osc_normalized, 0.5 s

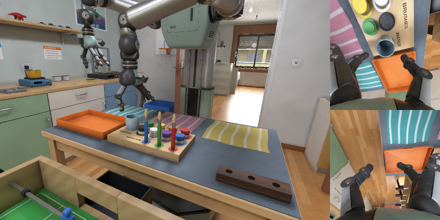R 479 -340 270, 1 1 -100, -15 99 1, 56, tips 0 -38 145, 23 99 132, 0 36 147, -23 99 132. L 537 27 127, -1 1 -100, 98 -18 -1, 75, tips 0 47 145, 23 -101 131, 0 -46 146, -23 -102 129. Base. Camera 1013 542 318, -77 -56 -29, -59 80 2

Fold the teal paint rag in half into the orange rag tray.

[0.000, 0.000, 0.000, 0.000, 0.000, 0.000, 0.11, 0.000, 0.000, 0.000, 0.000, 0.000, 0.000, 0.000, 0.000, 0.000, 0.000, 0.000, 0.000, -0.001, -0.003, 0.264, -0.008, -0.026, 0.415, -0.21, 0.000, 0.000, 0.000, 0.000, 0.000, 0.000, 0.000, 0.000, 0.000, 0.000, 0.000, 0.000, 0.000, 0.000, 0.000]
